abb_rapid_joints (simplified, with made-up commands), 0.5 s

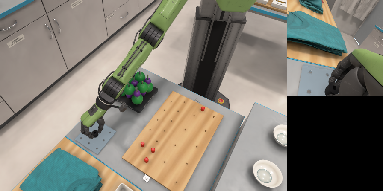R joints 37 28 44 -45 41, 637 -512 14, 14 -3 -99, 65 -75 11, 19, tips 15 27 124, 24 61 125, 6 60 126, -10 41 66. Torso joints 739. Base. Camera 1052 -234 843, -61 -10 -79, -16 99 0
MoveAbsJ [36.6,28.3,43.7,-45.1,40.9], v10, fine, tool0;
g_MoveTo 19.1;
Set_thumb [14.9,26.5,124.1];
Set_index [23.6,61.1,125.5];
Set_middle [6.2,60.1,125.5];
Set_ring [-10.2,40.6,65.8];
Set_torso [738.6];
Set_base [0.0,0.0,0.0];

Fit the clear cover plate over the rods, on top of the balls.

MoveAbsJ [35.8,30.7,59.1,-61.3,44.0], v150, fine, tool0;
g_MoveTo 2.6;
Set_thumb [16.0,39.2,121.0];
Set_index [22.8,55.6,123.6];
Set_middle [5.6,55.3,122.8];
Set_ring [-10.2,40.6,60.1];
